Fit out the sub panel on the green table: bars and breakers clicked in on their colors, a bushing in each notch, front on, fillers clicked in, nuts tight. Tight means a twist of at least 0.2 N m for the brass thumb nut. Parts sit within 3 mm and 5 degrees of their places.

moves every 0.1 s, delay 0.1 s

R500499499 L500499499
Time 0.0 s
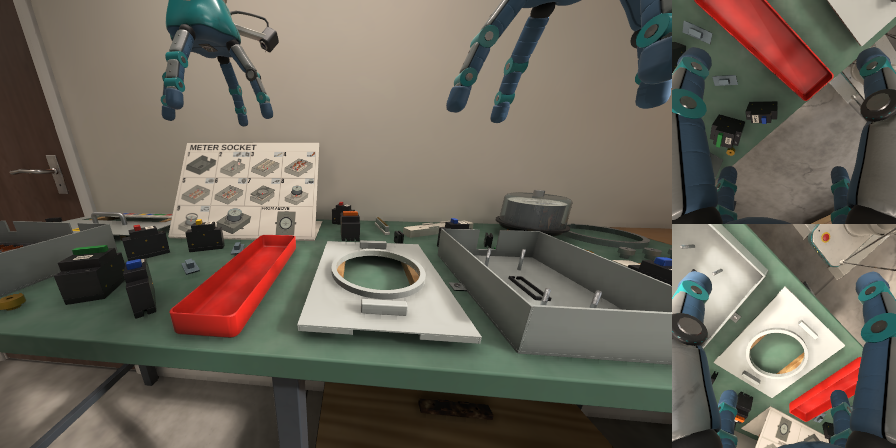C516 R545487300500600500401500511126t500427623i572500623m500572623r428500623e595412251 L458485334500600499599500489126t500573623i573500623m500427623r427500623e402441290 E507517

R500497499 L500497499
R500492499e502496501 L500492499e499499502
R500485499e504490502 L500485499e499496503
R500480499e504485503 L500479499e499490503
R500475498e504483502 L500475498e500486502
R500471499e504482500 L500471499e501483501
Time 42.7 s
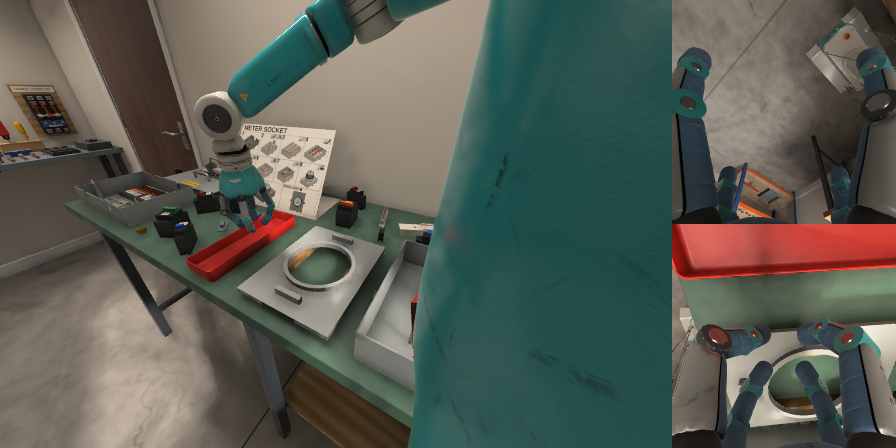C530 R456560357504600508597494522032t500477623i523500623m500523623r477500623e515467353 L383480230501600499550500587126t500573623i573500623m500427623r427500623e399447163 E440530

hold
hold
hold
hold
R503498500500501500500t500499500i501500500m500501500r499500500 B500500500
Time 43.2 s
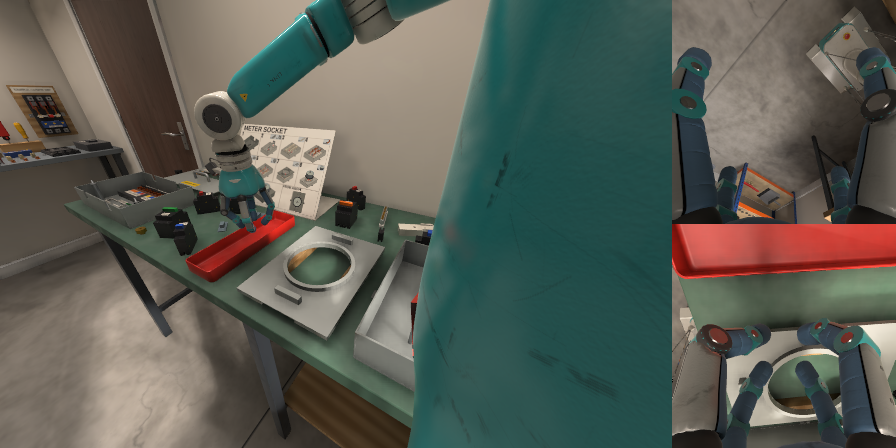C530 R455560357504600508597494522032t500477623i523500623m500523623r477500623e514467354 L383480230501600500550500587126t500573623i573500623m500427623r427500623e399447163 E440530

R512498507500505500500
R524499516500510501500
R536499524500515502500
R543498528500518502500
R545498529500520501500
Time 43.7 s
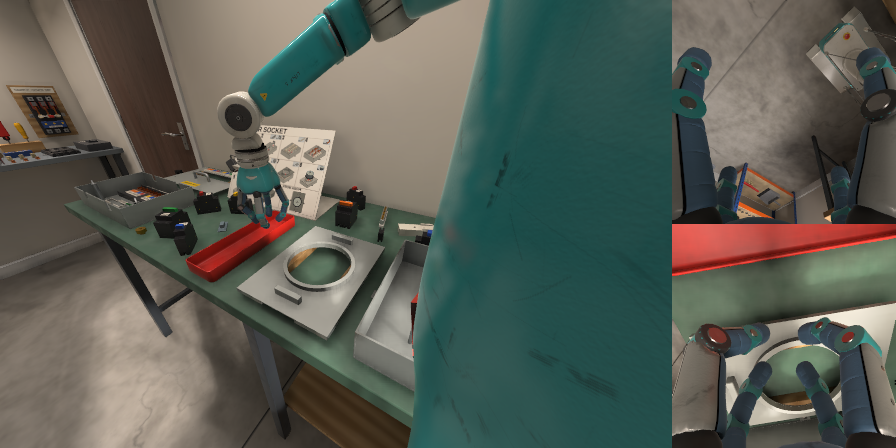C530 R467560364504600507600496505034t500476623i524500623m500524623r476500623e527465357 L383480230501600500550500587126t500573623i573500623m500427623r427500623e399447163 E440530

R545499529500520501500
R545499530500520501500
R545499530500519501500
R545498530499519502500
R545498530499520502500e527495499
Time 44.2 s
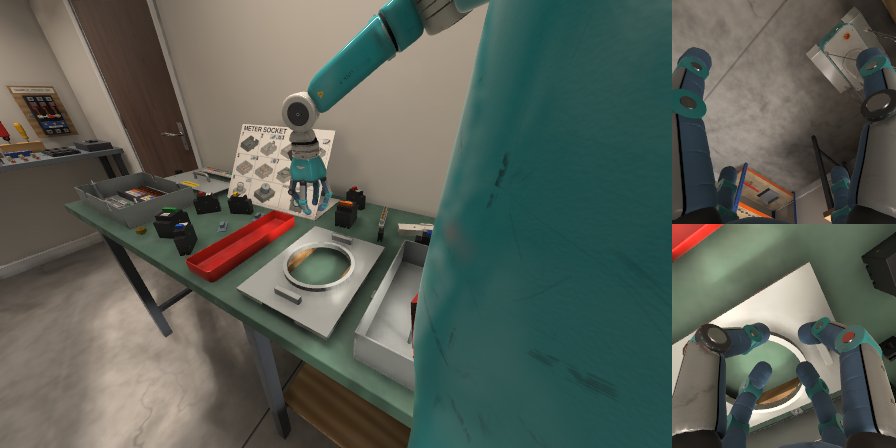C530 R491560380504600506595498469034t500476623i524500623m500524623r476500623e546463359 L383480230501600500550500587126t500573623i573500623m500427623r427500623e398447163 E440530

R545499530500520501500
R545499530500519501500
R545499529499519501500
R545498530499519502500
R545499530499519502500
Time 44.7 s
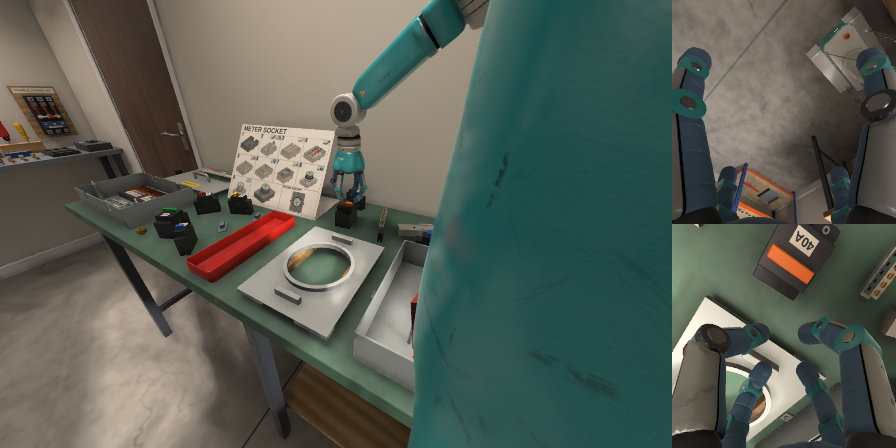C530 R515560396503600503577500437034t500476623i524500623m500524623r476500623e558462357 L383480230501600500550500587126t500573623i573500623m500427623r427500623e398447163 E440530

R545499530499520501500
R544499529499520501500
R542502528499519502500
R533517521499514502500
R521532513499508501500
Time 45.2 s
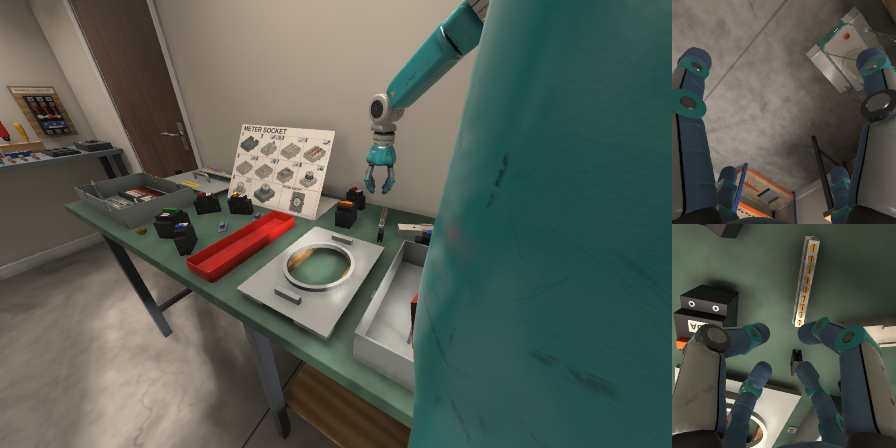C530 R536560411500600501553500415034t500476623i524500623m500524623r476500623e562465357 L383480230501600500550500587126t500573623i573500623m500427623r427500623e398447163 E440530

R510534506500504500500
R503526502
R500513499
hold
R501499499
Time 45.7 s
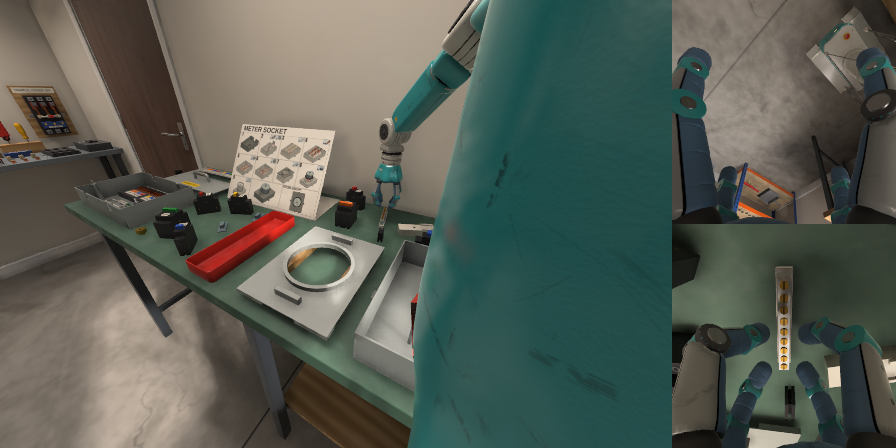C530 R542574414500600500546500411034t500476623i524500623m500524623r476500623e558478358 L383480230501600500550500587126t500573623i573500623m500427623r427500623e398447163 E440530

hold
R501501500501500499500
R501510500507500497500
R500519500513500496500e494496501
R500522499510500498500e494505501
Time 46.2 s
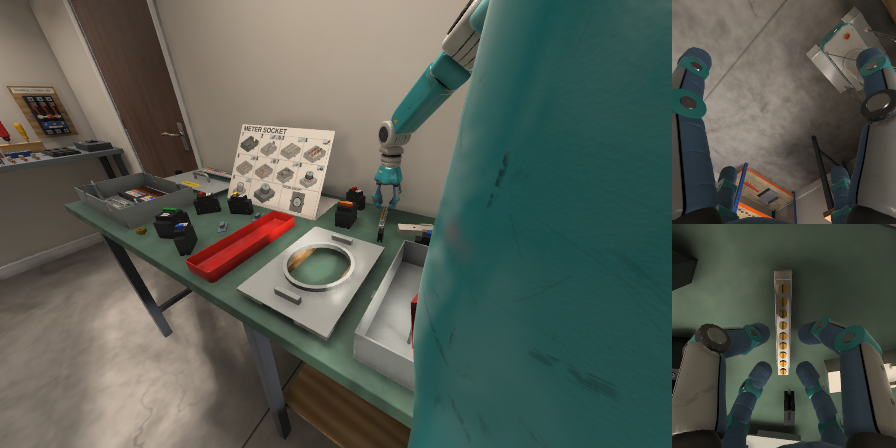C530 R542577415503600507546505411034t500476623i524500623m500524623r476500623e557477358 L383480230501600500550500587126t500573623i573500623m500427623r427500623e398447163 E440530

R500519499e494513500
R501512499
hold
hold
hold
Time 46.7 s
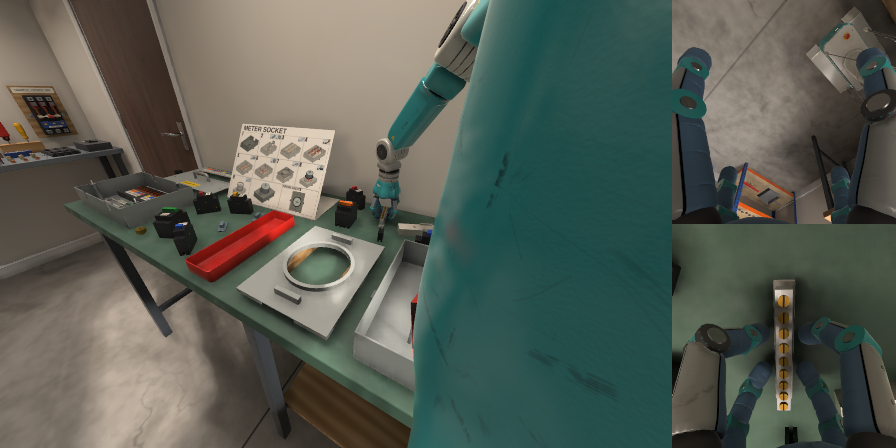C530 R542584415504599513546510412034t500476623i524500623m500524623r476500623e555480358 L383479230501600500550500587126t500573623i573500623m500427623r427500623e398447163 E440530

hold
Rt500505500i496500500m500495500r504500500
Rt500506500i495500500
Ri495500500m500494500r504500500
Rt500506500i495500500m500494500r505500500
Rt500506500i495500500m500494500r505500500
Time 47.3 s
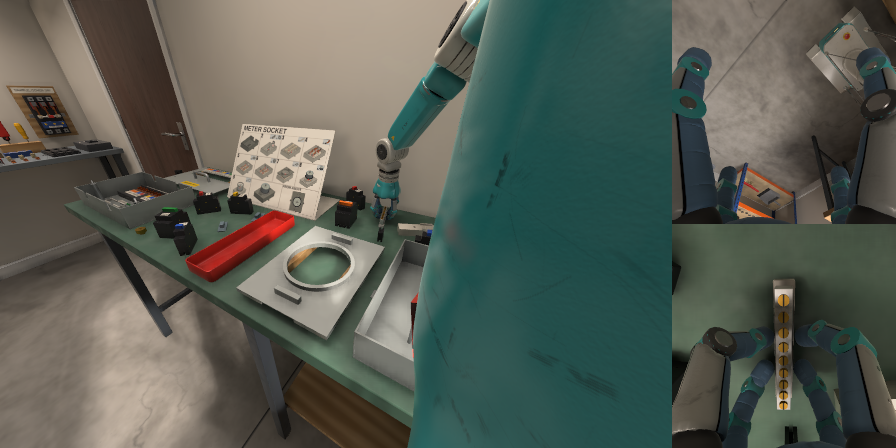C530 R542584415504599513546510412024t500482623i520500623m500519623r480500623e555480358 L383479230501600500550500587126t500573623i573500623m500427623r427500623e398447163 E440530

Rt500506500i495500500m500494500
Rt500500499i495500500m500499499r505500500
Ri500500499r505500500
Rt500519489i476500485m500474484r523500486
Rt500533476i459500463m500458462r539500464
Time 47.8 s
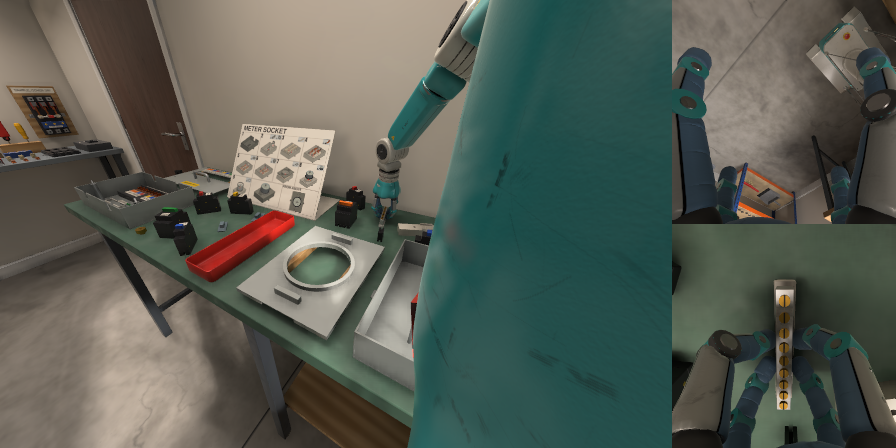C530 R542584415504599513546510412017t500485623i515500623m500515623r486500623e555480358 L383479230501600500550500587126t500573623i573500623m500427623r427500623e398447163 E440530

R501497500t500539462i454500442m500453441r544500442
R501485500t500537463i455500443r543500444
R500470500t500536464
R500456500t500535465
R499449498500499500500t500535466
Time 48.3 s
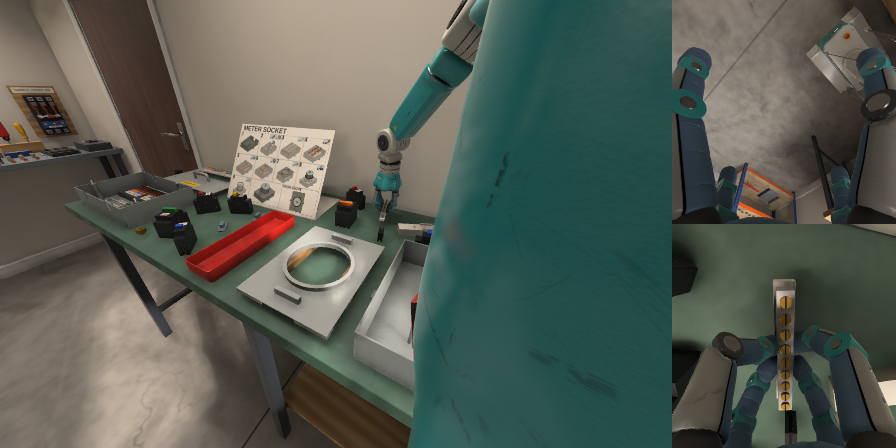C530 R542573415504599513546510412012t500489621i515500622m500514623r487500622e559471358 L383479230501600500550500587126t500573623i573500623m500427623r427500623e398447163 E440530

R492449494500497500500
R482455488500494500500
R470469481500488500500
R460484475500483500500
R455494473500481500500
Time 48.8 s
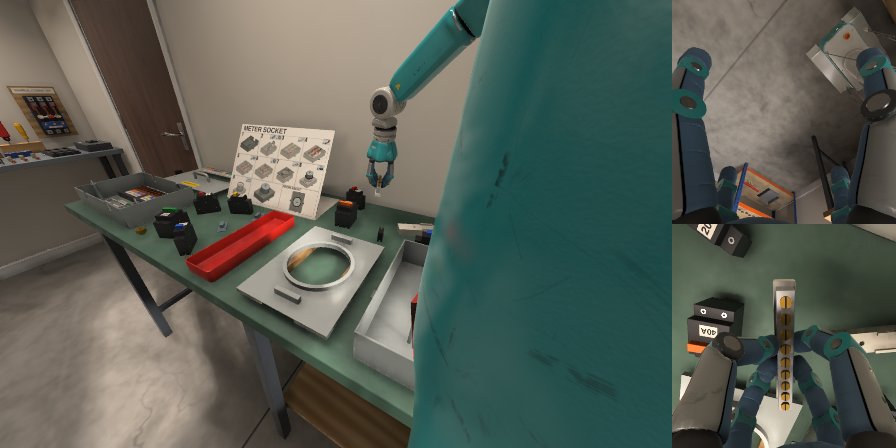C530 R530555407501599514560510421012t500489621i515500622m500514623r487500622e565457355 L383479230501600500550500587126t500573623i573500623m500427623r427500623e398447163 E440530

R455498472500481500500
R455499472500481500500
R455498472500481500500e481499504
R456498471500482500500e478498504
R456499472500482500500
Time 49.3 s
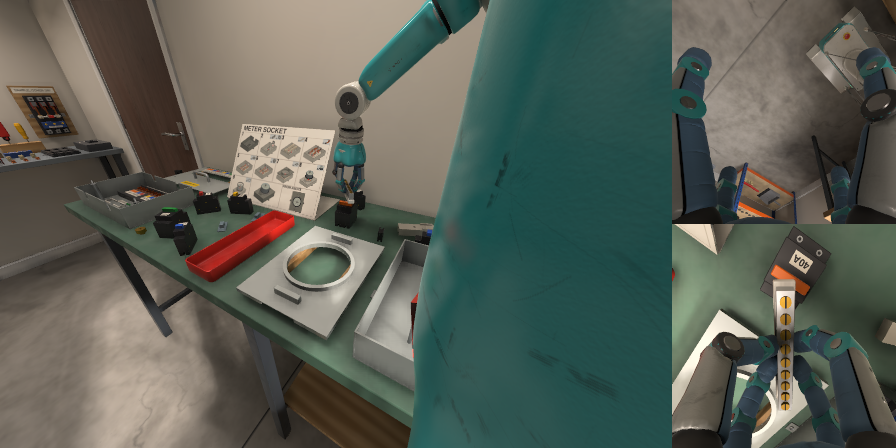C530 R505554393497599514584510446012t500489621i515500622m500514623r487500622e556457357 L383479230501600500550500587126t500573623i573500623m500427623r427500623e398447163 E440530

R456499472500482500500
R455498472500481501500t500535467r543500443
R455498471500481501500
R456498472500482500500
R456499472500482500500
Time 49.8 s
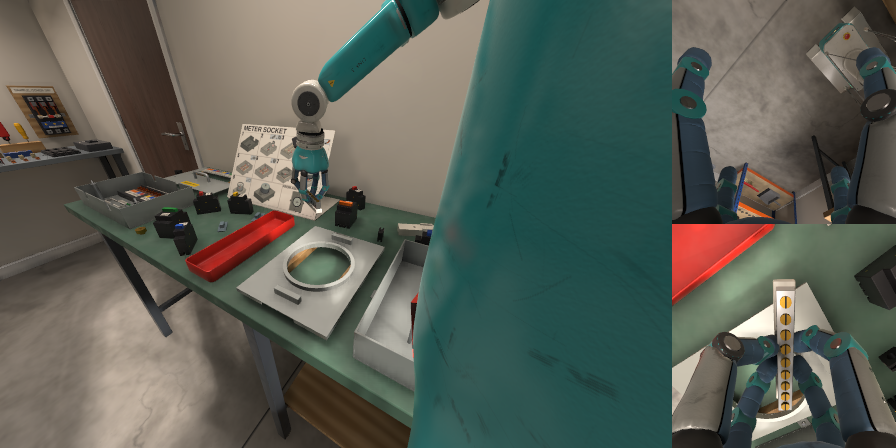C530 R483554379492599512596510475012t500489621i515500622m500514623r487500622e545458358 L383479230501600500550500587126t500573623i573500623m500427623r427500623e398447163 E440530

R456499472500482500500
R456498472500482500500
R456498472500482500500e462504494
R456498473500482501500
R458498474500482501500
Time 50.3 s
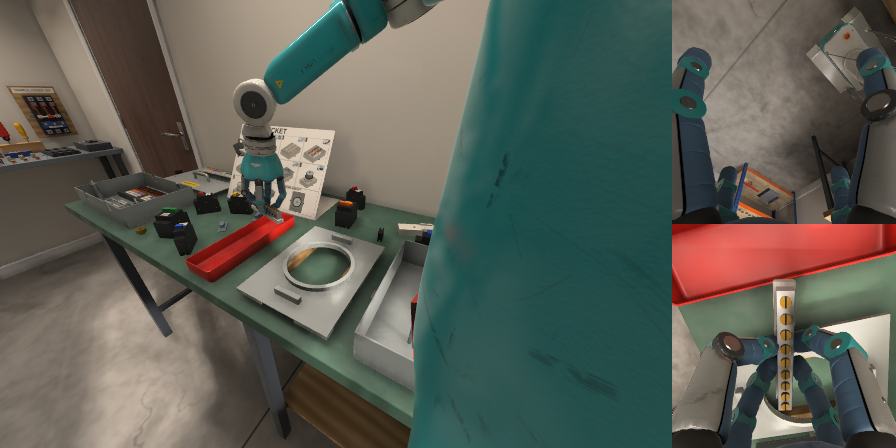C530 R456555363489599509599510512012t500489621i515500622m500514623r487500622e523462356 L383480230501600500550500587126t500573623i573500623m500427623r427500623e399447163 E440530

R467498479500486500500t500535468i455501443r543501442
R477498485500491500500
R489498492500495501500
hold
R502499499500500500500
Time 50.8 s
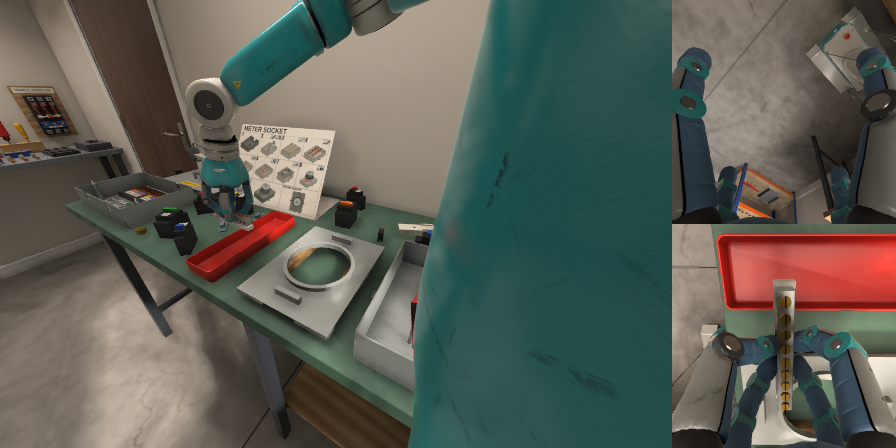C530 R445555356487599507596511527012t500489621i515500622m500514623r487500622e514465353 L383480230501600500550500587126t500573623i573500623m500427623r427500623e399447163 E440530

hold
hold
R501498500 B503500500
R501498500 B509500500
Rt501534469i455501443m501454441r543501442 B515500500
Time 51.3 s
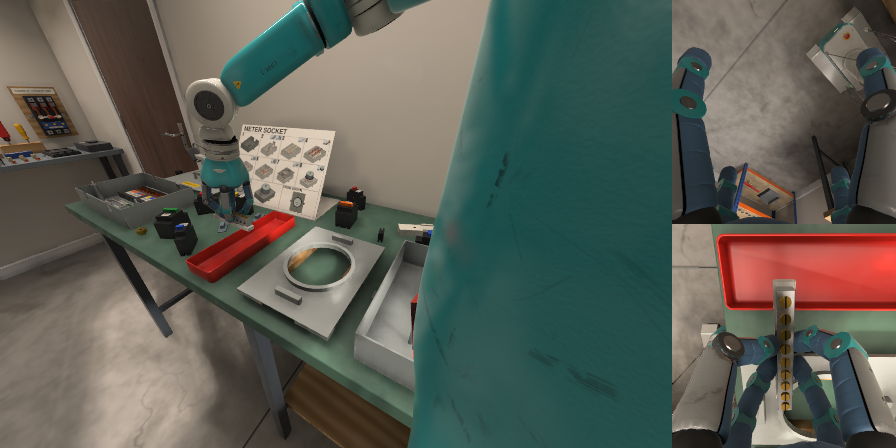C530 R445554356487599507596510527012t500489621i515500622m500514623r487500622e513465354 L383479230501600500550500587126t500573623i573500623m500427623r427500623e398447163 E440530

B521500500
B528500500
B534500500
B540500501
B545500501
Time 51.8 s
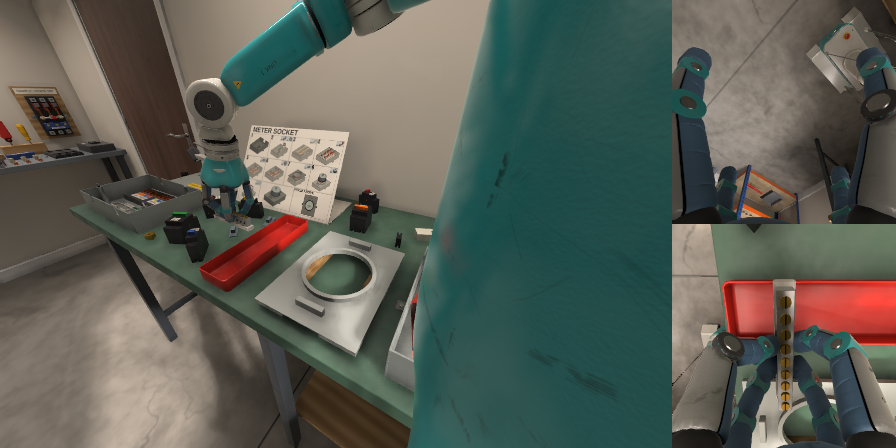C530 R445555356487599507596510527012t500489621i515500622m500514623r487500622e513465354 L383479230501600500550500587126t500573623i573500623m500427623r427500623e398447163 E440530

Rt501534470i455501442m501454440r543501441 B550500501
B555500501
B559500501
B563500501
B566500501
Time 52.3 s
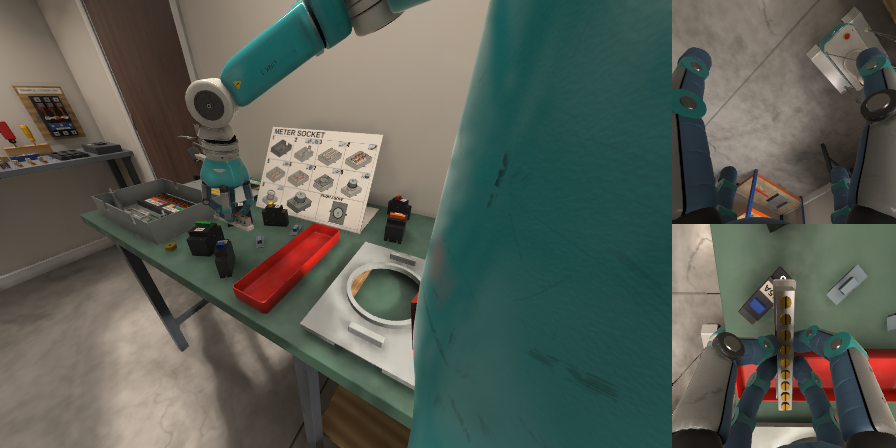C530 R445555356488599507596510527012t500489621i514500622m500514623r487500622e517465352 L383480230501600500550500587126t500573623i573500623m500427623r427500623e401447161 E440530

B569500502
B571500502
B573501502
B573501502
B573501500
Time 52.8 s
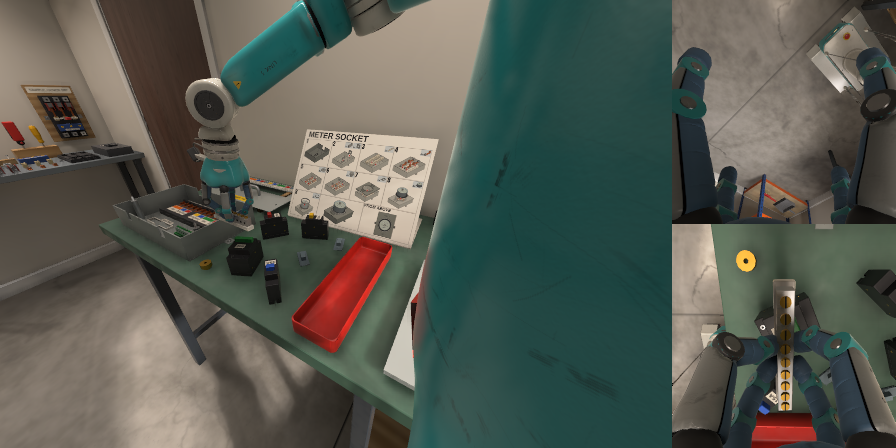C530 R445555356488599506596510527012t500489621i514500622m500514623r487500622e514465353 L383480230501600499550500587126t500573623i573500623m500427623r427500623e399447163 E440530

B574501499
Rt501534471i455501441m501454440r543501441 B573501499
B571500498
B570500498
Rt501534471i455501441m501454439r542501440 B567500498
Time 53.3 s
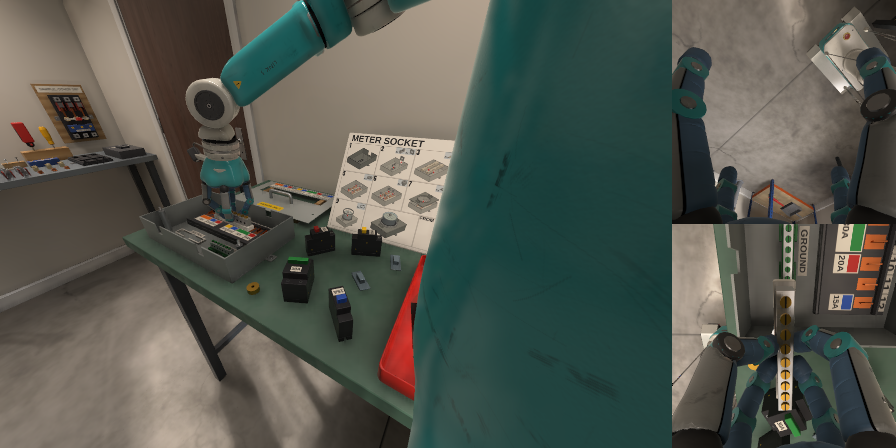C530 R445555356488599507596510527012t500488622i514500622m500514623r487500622e517465351 L383480230501600500550500587126t500573623i573500623m500427623r427500623e402447161 E440530

B564500499
B561500499
Rt501533471i455501441m501454440r542501440 B557500499
B552500499
B547500499
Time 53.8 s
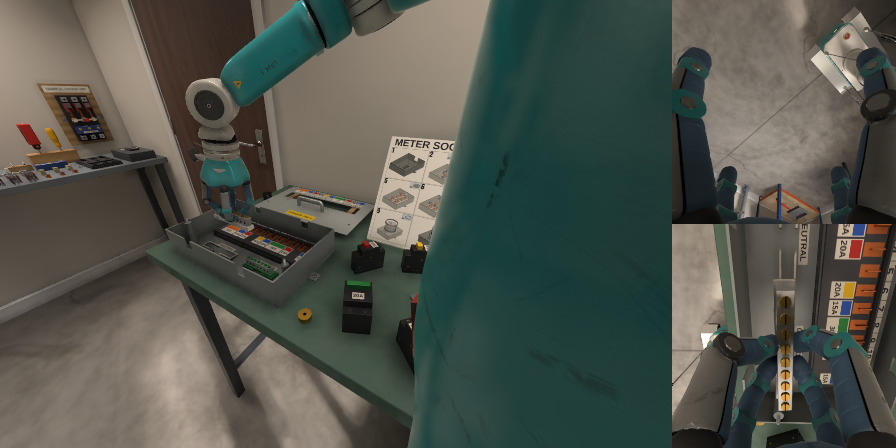C530 R445555356488599506596510527012t500488622i514500622m500514623r487500622e514465353 L383480230501600500550500587126t500573623i573500623m500427623r427500623e399447163 E440530

B542500499
B536500500
B531500500
Rt501533472i455501440m501454440r542501440 B524500500
B518500500
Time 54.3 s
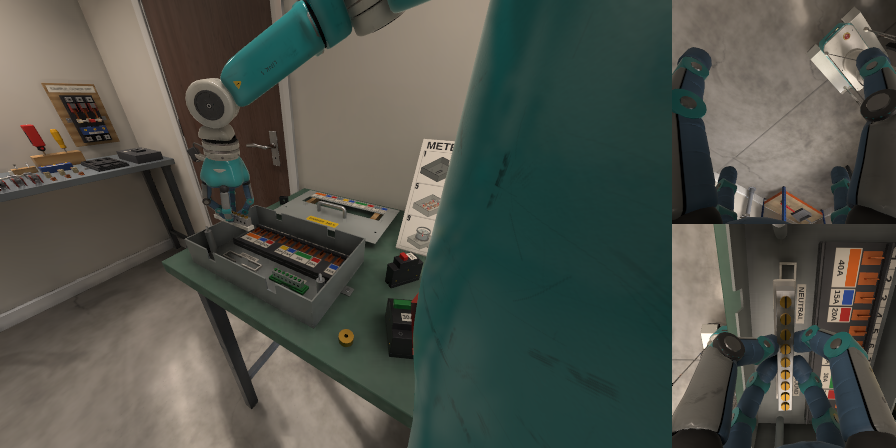C530 R445555356488599506596510527012t500488622i514500622m500514623r487500622e515465353 L383480230501600500550500587126t500573623i573500623m500427623r427500623e400447162 E440530

B512500500
hold
hold
hold
hold
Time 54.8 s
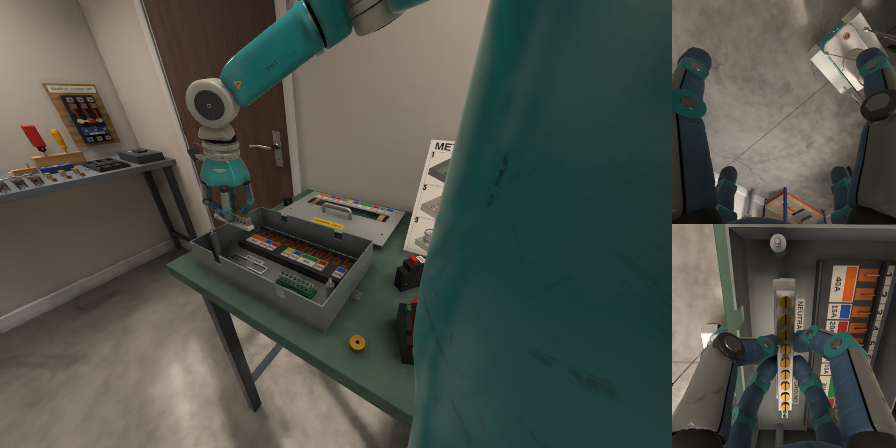C530 R445555356488599507596510527012t500488622i514500622m500514623r487500622e514465354 L383479230501600500550500587126t500573623i573500623m500427623r427500623e398447163 E440530

hold
R504508499498501499500 L500499500
R508518498497501498500
R506527498
R502533499499500500500t501533473i455501440m501454440r542501440
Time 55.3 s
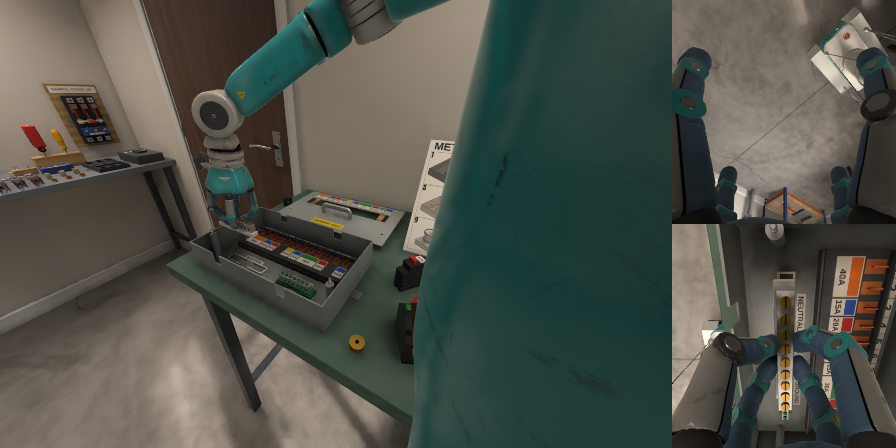C530 R447562356490599504596509526012t500488622i514500622m500514623r487500622e513469353 L383480230501600500550500587126t500573623i573500623m500427623r427500623e398447163 E440530

R501535499t501533473i455501440m501454440r542501440
R501534499t501533473i455501440m501454440r542501440
R501527499t501533473i455501440m501454440r542501440
R501519499t501533473i455501440m501454440r542501440
R500508500t501533473i455501440m501454440r542501440
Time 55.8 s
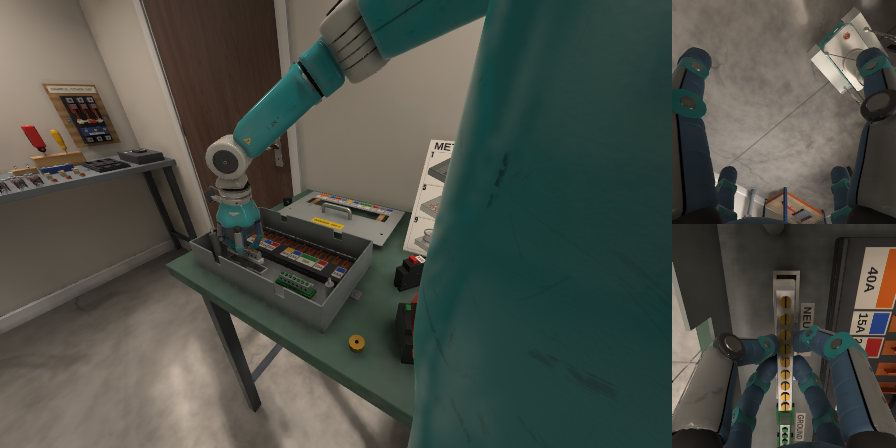C530 R447579356489599504596509526012t500488622i514500622m500514623r487500622e509481351 L383480230501600500550500587126t500573623i573500623m500427623r427500623e398447163 E440530

R500502500t501532473i455501440m501454440r542501440
Rt501532473i455501439m501454440r542501439
R501498499t501532473i455501439m501454440r542501439
R501499499t501532473i455501439m501454440r542501439
R501502499503500498500t501532473i455501439m501454440r542501439
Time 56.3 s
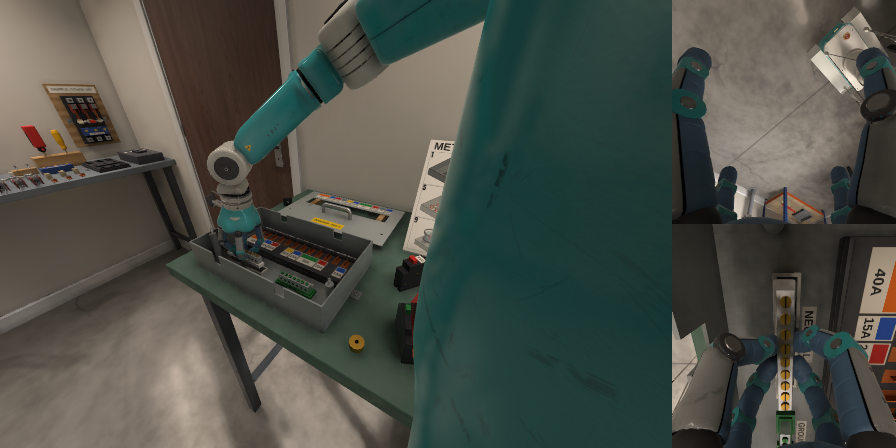C530 R447580356489599504596509526012t500488622i514500622m500514623r487500622e509482351 L383480230501600500550500587126t500573623i573500623m500427623r427500623e398447163 E440530

R501507499506500496500t501532473i455501439m501454440r542501439
R500508499505500497500t501532473i455501439m501454440r542501439
R501509499t501532473i455501439m501454440r542501439
R502509499t501532474i455501439m501454440r542501440
R501510499t501532474i455501439m501454441r542501440
